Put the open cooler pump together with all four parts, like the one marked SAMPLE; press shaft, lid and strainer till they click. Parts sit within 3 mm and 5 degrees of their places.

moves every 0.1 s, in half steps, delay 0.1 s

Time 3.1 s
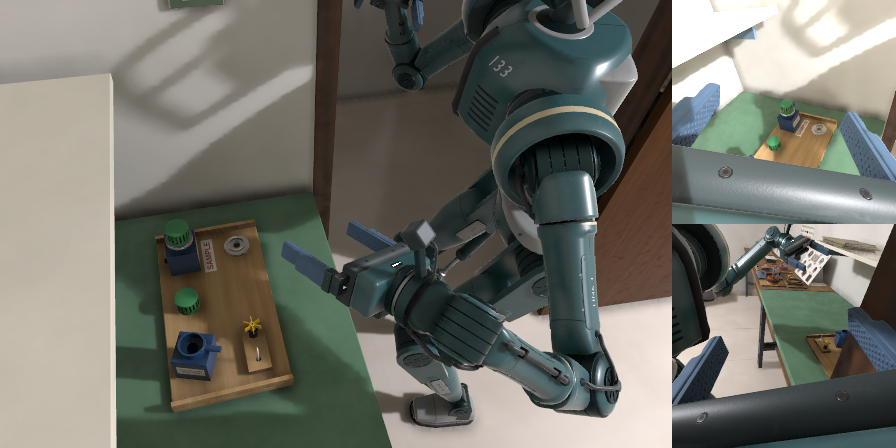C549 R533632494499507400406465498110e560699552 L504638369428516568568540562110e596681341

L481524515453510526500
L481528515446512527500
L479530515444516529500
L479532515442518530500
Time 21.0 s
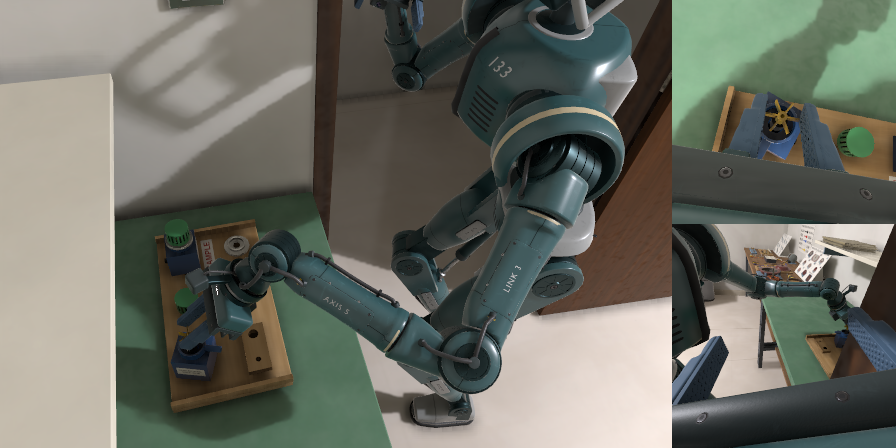C549 R534632494499507400406465498110e559699552 L452698365433572481474500596031e556677347

L502522500
L500514500
hold
L500502500
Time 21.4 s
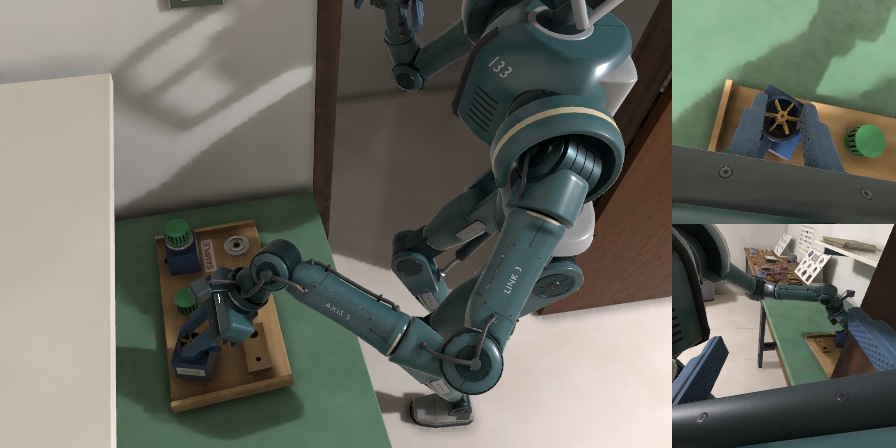C549 R534632494499507400406465498110e559699552 L452703365433572481473500596031e557679347

hold
hold
L500500500500500500512
hold
hold
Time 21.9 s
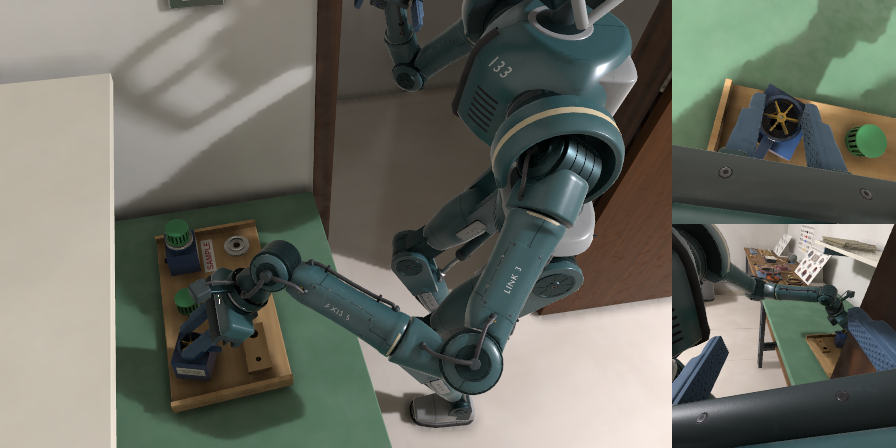C549 R534632494499507400406465498110e559699552 L452704365433572481474500596039e557679347

hold
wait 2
L501490504
L501480514
L507478542500502500500
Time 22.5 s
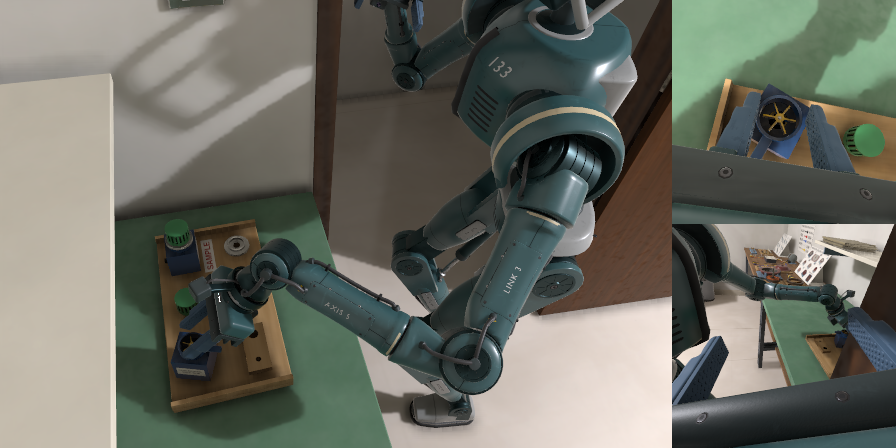C549 R534632494499507400406465498110e559699552 L452702366433572481473500596043e557679347

L511486573500506500507e486518522
L513492596500516502500e487522526
L513498606500526502507
L515502608500528502500
